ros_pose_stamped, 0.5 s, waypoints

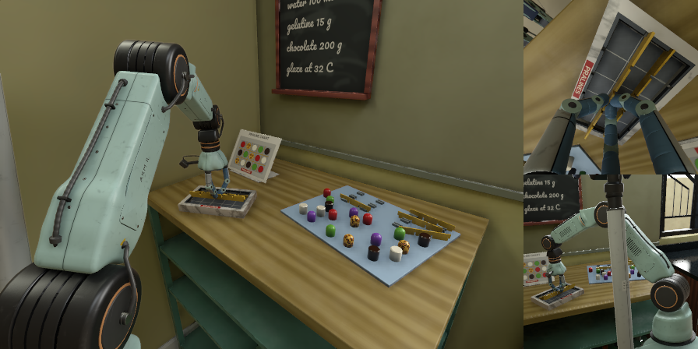R 419 352 53, -1 -5 -100, 88 48 -3, 0, tips 0 -11 146, 6 3 146, -5 4 146. Base. Camera -34 -344 454, 64 67 -39, 71 -70 -3
pose: {position: {x: 0.4195, y: 0.3516, z: 0.0528}, orientation: {x: 0.510, y: 0.860, z: -0.024, w: 0.010}}
gripper: {position: 0.0002}
thumb: {thumb_x: 0.0000, thumb_y: -0.0109, thumb_z: 0.1462}
index: {index_x: 0.0062, index_y: 0.0032, index_z: 0.1455}
middle: {middle_x: -0.0054, middle_y: 0.0035, middle_z: 0.1456}
base: {forward: 0.0000, left: 0.0000, turn_left: 0.000}

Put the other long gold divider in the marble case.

pose: {position: {x: 0.4180, y: 0.3533, z: 0.0414}, orientation: {x: 0.510, y: 0.860, z: -0.024, w: 0.011}}
gripper: {position: 0.0000}
thumb: {thumb_x: 0.0000, thumb_y: -0.0008, thumb_z: 0.1412}
index: {index_x: -0.0056, index_y: -0.0032, index_z: 0.1377}
middle: {middle_x: 0.0075, middle_y: -0.0045, middle_z: 0.1373}
base: {forward: -0.0003, left: -0.0002, turn_left: 0.000}
